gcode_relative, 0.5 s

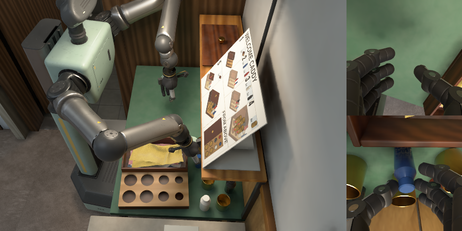R 604 -197 887, 39 14 -91, -31 95 1, 19, tips 0 -16 146, 23 27 146, 0 20 148, -23 27 146. L 414 66 972, 0 0 -100, 50 -87 0, 26, tips 0 22 145, 23 -21 147, 0 -21 147, -23 -21 146. Base. Camera 632 -901 2065, -13 61 -78, 98 20 0

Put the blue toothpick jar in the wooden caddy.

T1 G91 G1 X-1.7 Y-1.8 Z31.8 A0.0 B0.1 C0.5 S4.2
T2 G91 G1 X0.0 Y0.0 Z0.0 A0.0 B0.0 C0.0 S26.0
